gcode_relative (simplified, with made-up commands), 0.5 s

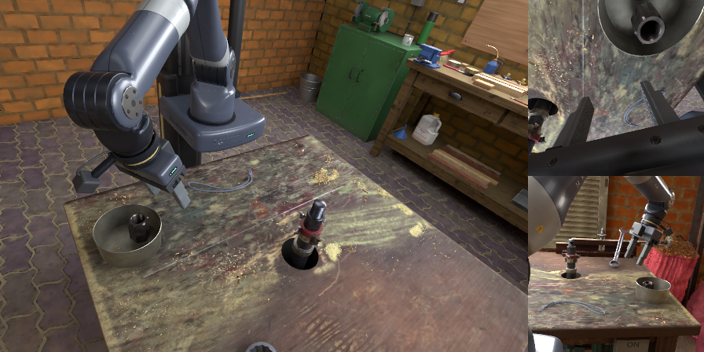R 441 -328 136, -6 36 -93, -91 -40 -9, 60. Camera 822 -488 529, -54 57 -62, 62 77 16

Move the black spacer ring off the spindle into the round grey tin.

G91 G1 X45.4 Y66.9 Z31.5 A-15.3 B-9.7 C11.5 S60.4
